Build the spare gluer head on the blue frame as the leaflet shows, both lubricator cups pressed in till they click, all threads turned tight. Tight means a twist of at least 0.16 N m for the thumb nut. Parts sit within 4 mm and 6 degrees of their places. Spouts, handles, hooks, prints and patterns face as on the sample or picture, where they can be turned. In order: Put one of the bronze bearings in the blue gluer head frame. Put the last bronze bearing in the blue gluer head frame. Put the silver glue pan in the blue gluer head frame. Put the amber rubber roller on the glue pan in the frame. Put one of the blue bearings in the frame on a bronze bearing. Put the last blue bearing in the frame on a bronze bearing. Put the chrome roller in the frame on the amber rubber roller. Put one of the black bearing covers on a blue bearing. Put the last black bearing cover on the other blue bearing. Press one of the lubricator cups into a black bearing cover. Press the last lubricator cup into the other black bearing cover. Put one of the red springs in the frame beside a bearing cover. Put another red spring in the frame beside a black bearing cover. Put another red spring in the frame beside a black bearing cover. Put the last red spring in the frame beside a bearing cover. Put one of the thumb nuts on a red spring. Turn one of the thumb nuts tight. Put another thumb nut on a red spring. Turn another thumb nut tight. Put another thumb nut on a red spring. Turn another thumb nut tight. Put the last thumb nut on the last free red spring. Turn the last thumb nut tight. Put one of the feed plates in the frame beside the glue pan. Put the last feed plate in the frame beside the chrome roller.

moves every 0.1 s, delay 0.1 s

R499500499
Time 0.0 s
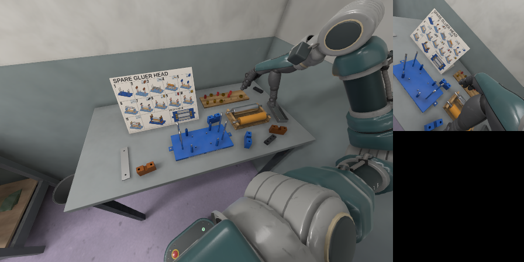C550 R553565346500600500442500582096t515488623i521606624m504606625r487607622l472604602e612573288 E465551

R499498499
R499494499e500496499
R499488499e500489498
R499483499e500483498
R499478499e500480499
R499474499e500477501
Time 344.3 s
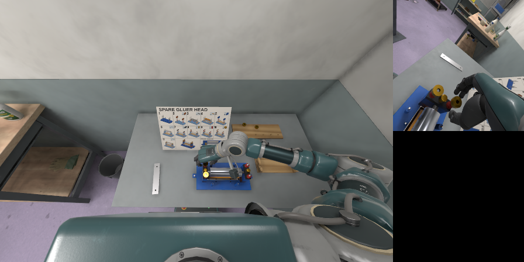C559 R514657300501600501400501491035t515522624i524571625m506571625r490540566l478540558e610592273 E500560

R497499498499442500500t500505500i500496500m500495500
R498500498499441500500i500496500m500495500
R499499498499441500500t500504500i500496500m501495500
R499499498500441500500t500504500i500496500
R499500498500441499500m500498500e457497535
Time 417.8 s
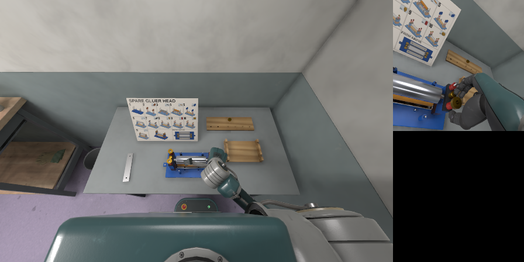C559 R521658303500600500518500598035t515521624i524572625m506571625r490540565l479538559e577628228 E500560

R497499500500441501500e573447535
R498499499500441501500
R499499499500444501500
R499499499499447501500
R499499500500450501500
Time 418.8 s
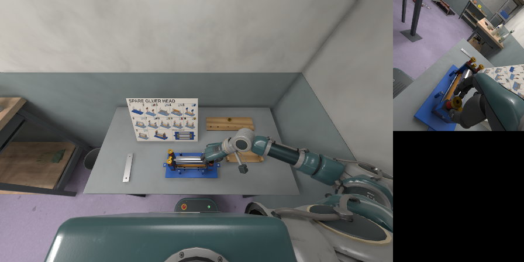C559 R521658303500600500401500483029t515525624i524569625m506569625r490540566l478539559e612593266 E500560

R498498499500442500500t500504500i500495500m500496500
R498499498500441500500t500499500i499500500m500501500
R499499498499446500500t500509498i499496499m500497499r500500499l501500499
R499499499499483500500t502522493i499490497m499491497r500500497l501500497
R498499499500526499500t503533487i498484495m499485494
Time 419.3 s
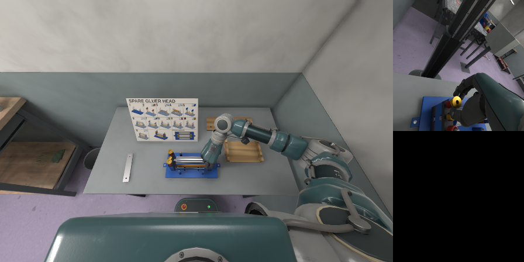C559 R521658302500600500456500410020t516529624i523564625m506564624r490540565l479539559e598597285 E500560

R499499497500552500500t503531486i498484494r500500497l501500497
R499499497500557500500t504531487i497483494m500488495r500500497
R498499498500557500500t505529488i498485495m500489496l500500498
R498500498500556500500t505525491i498487496m500491497r500500497l500500498
R498500499500553501500t504519494i499491497m500494498l500500498
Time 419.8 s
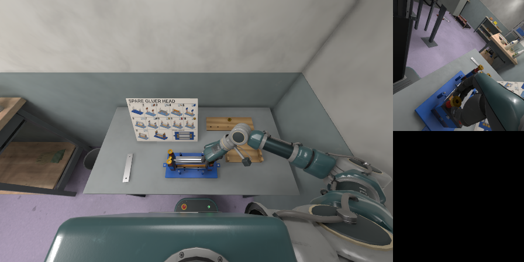C559 R521658303501600500402501479016t514531624i524563625m506561624r490540561l479539555e609594270 E500560

R498499498500549501500t504513496i499494498m500497499r500501497l500501498
R497500498500547500500t504509498i499496499m500499500l500501498
R497500498500547500500t503506499i499497500m500499500
R497500498501549500500t503506499i499497499m501500500r499501499l500501499
R497500499501552500500t503506499r499502500l500501500
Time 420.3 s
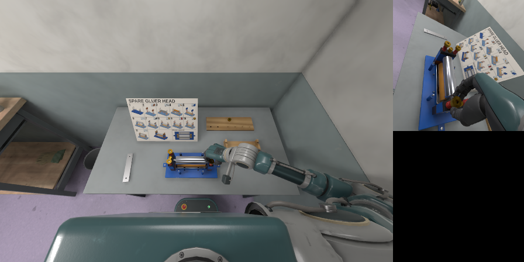C559 R521658303500600499421500561019t514529624i523563625m506562625r490541557l479540552e613597254 E500560

R497500500501556500500t503505499i500498499r500501501l500500501
R498500500500559499500t504507499m499499500
R498500500500560499500t504511497i500496499m499498499
R498500500500559499500t505513497i499495499m499497499r500501499l500501499
R499500500501559499500t504510497i499496499e420538481
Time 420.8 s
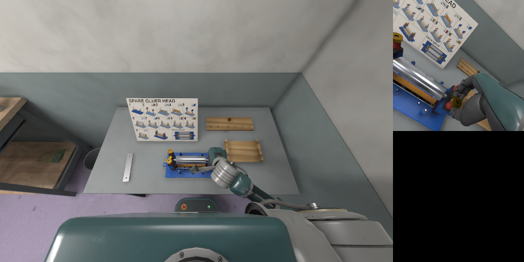C559 R521658303499600500519501598019t515529624i524563625m506562624r490542558l478541552e583626231 E500560

R499500500500559499500t501503500i500499500m500499500r500500499l501500500
R499500500500554499500t500499500i500501500m500501500r500499501l500499501
R498500500499517499500t500498500m500502500
R499500500500474499500t501498500i500502500m500502500e525493492
R501501500500449499500t500497500i500503500m500502500
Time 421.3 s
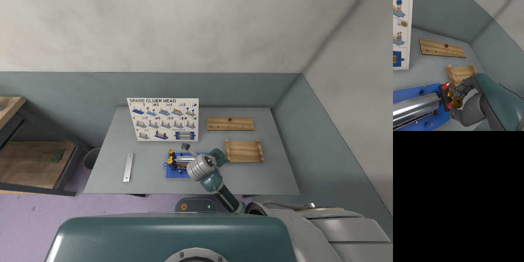C559 R522658303499600500567501574022t515527625i523564625m506565625r490542558l478541553e560634228 E500560

R500500499500443500500t500495500i500505500m500505500r500500501
R498499499500442500500i500505500m500506500r500499504l501499503e582462519
R497499500500442500500i500504500r500499505l501499504
R497500500500441501500r500499505
R497500500500442501500r500499503l500500503
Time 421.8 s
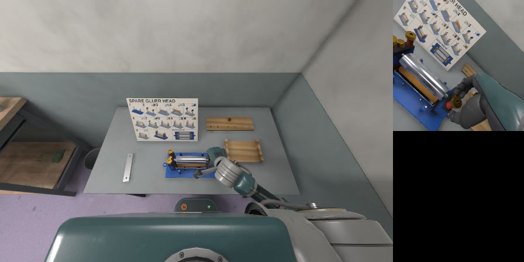C559 R521658303501600500472500596034t515522625i524571625m506571625r490541563l478540556e594619234 E500560

R499499500500445501500r500500502
R499499500500448501500l500500502
R499499500500450501500r500500501
R499499500500451501500
R499499501499451501500t500505500i500497500m500497500
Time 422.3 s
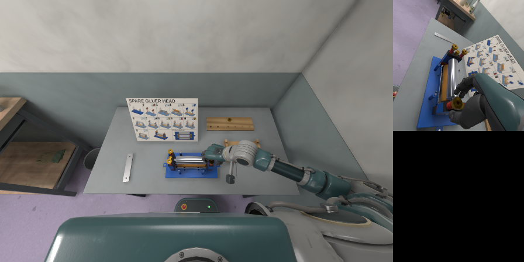C559 R521658302500600500406500533035t515522625i524571625m506571625r490540566l478540559e613596255 E500560

R499499500499448500500t500506500i500496500m500496500e489499535
R498499499500445500500t500506500i500496500m500496500
R497499498500443501500t500505500i500496500m500496500
R498499499499442500500t500501499i501500500m501500500
R498499499499441500500t501510497i500496499m500496499r500500499
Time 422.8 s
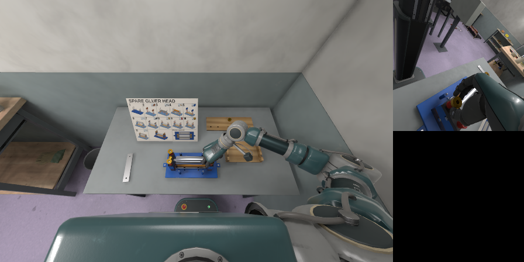C559 R521658302500600501418500443023t515528625i524566625m506566625r490540566l478540559e607595274 E500560

R497499499499451500500t502522492i499491497m500491496r500500497l501500498
R497499499499491500500t503532487i498485495m499486494
R498499498500532499500t502532486i498485495r500500497l501501497
R498499497500554499500i497484495r500500497
R497499498500558500500m500489496r500500497l500500498
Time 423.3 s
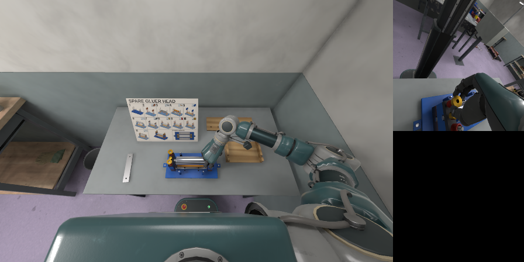C559 R522658302500600500430500429016t516532623i525564624m505562623r490540562l479540556e601597281 E500560

R497499499500557500500t504530487i497486495r500500497l500500498e528488462
R497499499500556500500t504525490i498489496m500492497r500500497l500500498
R497499500501552500500t503519494i498492498m500494498l500501498
R497499500501549501500t503516495i499494498m500496499r499501498l500501498
R497500500501547501500t502513496i499495498m501497499l500501498
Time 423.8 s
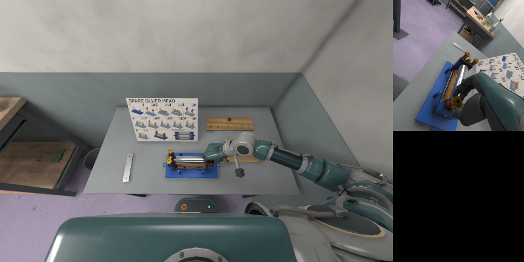C559 R521658303501600499402501518017t515531624i524564625m506563624r491540558l479541553e613593263 E500560

R497500500500548500500t502511497i499495499m501498500r500501499
R496500500500550500500m500498499r500501499
R497500501501554500500t503519494i498492498m500494498r500502499
R498500501501557499500t503521493i499492497
R498500501501559499500t504520493m500495498
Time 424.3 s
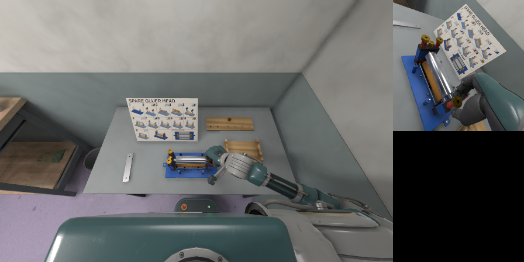C559 R521658303499600499452501588018t514531624i523564625m506563624r490542556l478542551e608606245 E500560

R499500501501560499500t504518494i499493498
R499499501501560499500
R499500501500559499500t503513496i499495499m500497499
R500500501500559499500t500504499i500498499m500499500e418527492
R500500501500554499500t499500500i500500499m500501500
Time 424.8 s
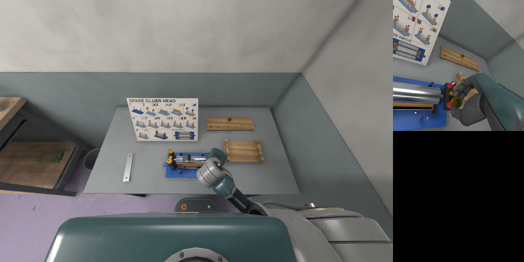C559 R521658303499600500551501586018t515531624i524564625m506563624r490543556l478542551e573630228 E500560

R500500500500535499500t499499500i500501500m500501500
Rt501499500i500502500m500502500
R500500500t501498500i500503500m500502500
Rt502494500i500506500m500505500r500499502l500499501
Rt502494500m500505501r500500504
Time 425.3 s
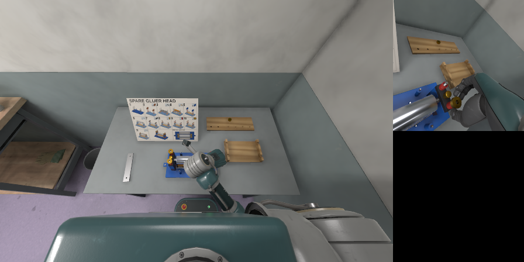C559 R522658303499600500581500559025t513526624i524567624m506566624r490543556l478542551e553635228 E500560

Ri500503501m500504501r500499503l500498505
Rt501499500i500501501r500498506l500499504
R499500499500486500500m500501500
R499500500500464500500m500501500r500499505l501500502e540492488
R500500500500448500500r500500502
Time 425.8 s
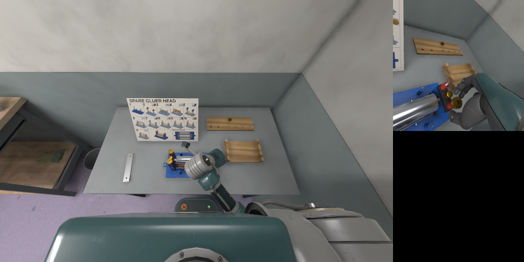C559 R522658303500600500572500569034t515522624i524571625m506571625r490540564l478540556e556635227 E500560

R499499500501442500500r500500502l500500502
R498499500501441501500l500500502
R497499500500442501500e581457527
R497499500500442501500
R498499499500442501500
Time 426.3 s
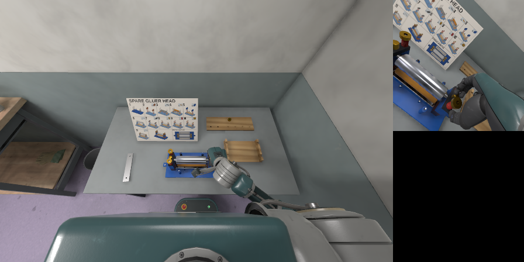C559 R521658303500600500478500598035t515522624i524571625m506571625r490540566l478540559e591621231 E500560

R498499499499443501500
R499499499499445501500
R499499500500448501500
R499499501500450501500
R499499500500451501500t500503500i500497500m500497500
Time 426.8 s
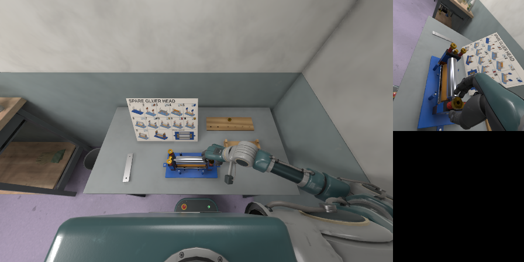C559 R521659302501600500407501536035t515522624i524571625m506572625r490540566l478540559e613598254 E500560

R499499500500449501500t500505500i500495500m500495500e491496534
R498499499499446501500i500494500m500495500
R498498499499443501500t500504500i500495500m500495500
R498498499500442500500t500504500
R498499498500442500500t500503499i499498499m500498499
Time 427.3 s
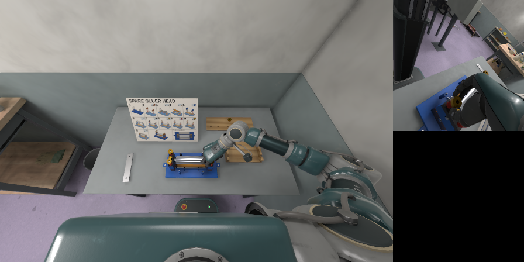C559 R521658303500600500416500446022t516527624i524564626m506565625r490540566l478540559e607596273 E500560

R498499498499447500500t501515495i498492497m500493497r500501498l501500499
R498499499499483499500t502527490i498486495m499488495r500500497l501500497
R498499499500526499500t503532487i498483494m499487494r500500497
R499499498500551500500t502531487r500500497l500500498
R499499498500557500500t502527490i497485495m500491497r500500497l500500498
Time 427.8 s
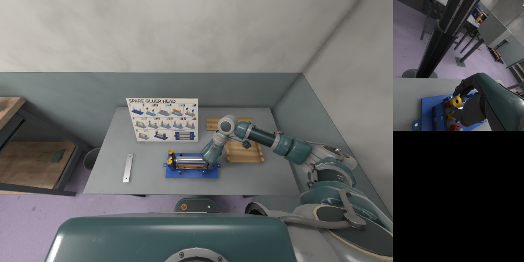C559 R521658302500600500425500434016t514530624i524562625m506560623r490540563l479540556e603597277 E500560

R498499499500557500500t504525491i498487496m500492497r500500497l500500498
R498499499500556500500t505519494i498490497m500494498r500500497l500501498
R498499499500553500500t505511497i499494499m500497499r500500497l500501498
R498500499500550500500t505508498i498496499m500499499l500501498
R498500499501548500500t504505499i499496499m500499500r500501498l500501498
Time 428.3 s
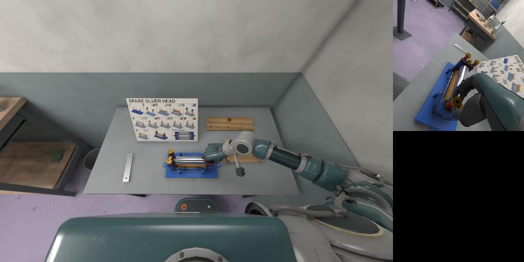C559 R521658303500600499401501515017t514530624i524563626m506561624r490540559l479541553e613594262 E500560

R498500499501548500500t503504499i499497499m500501500
R497500499501550500500t503503499r499502500l500500501
R498500499501554500500i499498499m500501500r499501501
R498500500501558500500t503507499i499497499m500499500r500501502
R499500500500559499500t504513497i499494498m500496499r500500501
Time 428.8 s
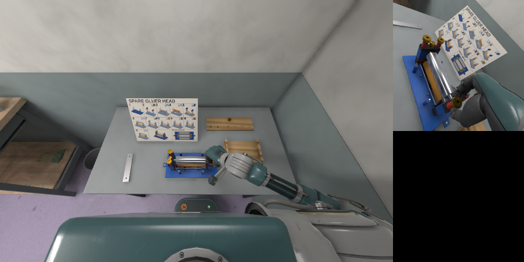C559 R521658303499600499450500587020t514528624i524563625m506563624r490542558l478541553e608606244 E500560

R499500500500559499500t504521494i499490497m500492497e431550466
R499500500500559499500t505524492i498488496m500491496r500501498l500500499
R499499500500559499500t503517495i499491498m500494498
R499499500500560499500t501505498i499498499m500498499r499500500e417528492
R499500500500552498500t500499500i500501500m500501500r500499501l500500501
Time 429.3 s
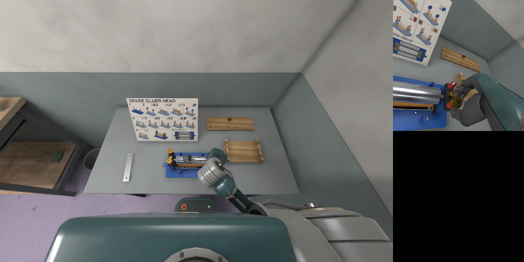C559 R521658303498600500549501587018t514529624i524562625m506562624r490543557l478541552e573630227 E500560

R499500500500513498500t500498500i500502500m500502500
R499499500500470499500t501498500i500502500m500502500e540491501
R500500500500447500500t501498500i500503500m500502500
R500500499500443500500t501495500i500506500m500506500r500500502l501500501e581470513
R498499500500442500500i500506500m500506500l500500502
